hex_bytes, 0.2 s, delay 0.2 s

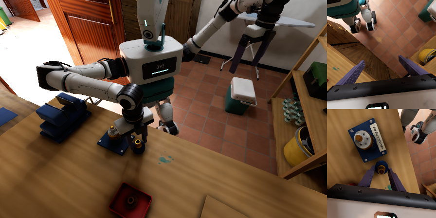R -83 558 326, 0 100 0, 81 0 58, 50. L 368 340 589, 0 100 0, 88 0 47, 128. Base. Camera 606, 3 73 68, 100 -4 0

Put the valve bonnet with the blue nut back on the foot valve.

800800800800800800EBC800800800800800800000800800800
